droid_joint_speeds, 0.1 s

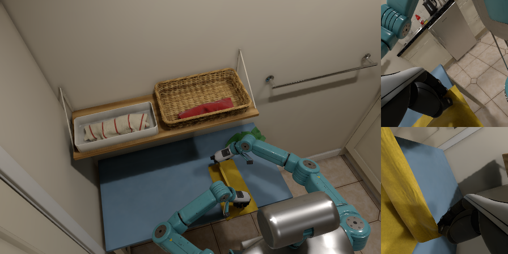R joints 81 8 -74 55 90 -49 -63, 645 39 88, 37 8 -93, -3 100 7, 0, tips 14 48 121, 21 53 125, 3 54 125. L joints 60 32 -61 122 70 -74 -12, 375 24 98, 1 0 -100, -3 100 0, 0, tips 18 -47 121, 21 -58 126, 5 -49 122. Torso joints 251. Base. Camera -85 346 1386, 60 -14 -79, -27 -96 -3

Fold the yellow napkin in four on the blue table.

[0.07, -0.35, 0.06, -0.24, -0.06, 0.04, 0.06, 1.00, 0.000, 0.000, 0.000, 0.000, 0.000, 0.000, 0.000, 0.000, 0.000, 0.01, 0.42, 0.24, 0.22, 0.36, -0.03, -0.15, 1.00, 0.000, 0.000, 0.000, 0.000, 0.000, 0.000, 0.000, 0.000, 0.000, 0.000, 0.000, 0.000, 0.00]
